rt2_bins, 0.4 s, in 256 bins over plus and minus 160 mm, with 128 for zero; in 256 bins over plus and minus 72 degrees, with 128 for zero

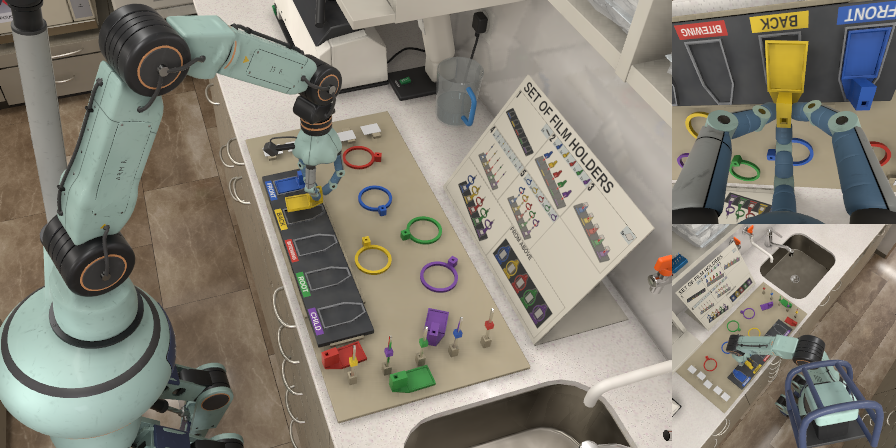R 399 120 77, -3 -10 -100, 57 82 -9, 11, tips 0 -14 146, 12 8 146, -10 6 146. Base. Camera 145 -868 1086, 19 65 -74, 96 -29 -1

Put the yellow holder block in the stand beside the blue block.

0 126 125 119 128 128 135 255 128 128 128 128 127 128 128 128 128 128 128 128
